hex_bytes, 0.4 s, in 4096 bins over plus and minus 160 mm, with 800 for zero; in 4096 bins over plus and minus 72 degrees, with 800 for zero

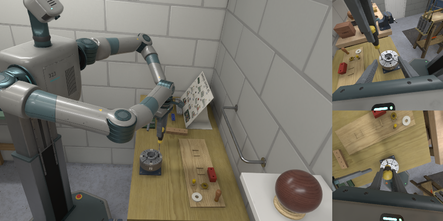R 41 789 1003, -1 100 0, -46 0 -89, 31. L 13 846 1095, -11 61 -78, -99 0 14, 75. Camera 1043, 5 54 84, 100 -8 0

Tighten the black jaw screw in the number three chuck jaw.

7FD7F6801803803298D598008008008008008006A8
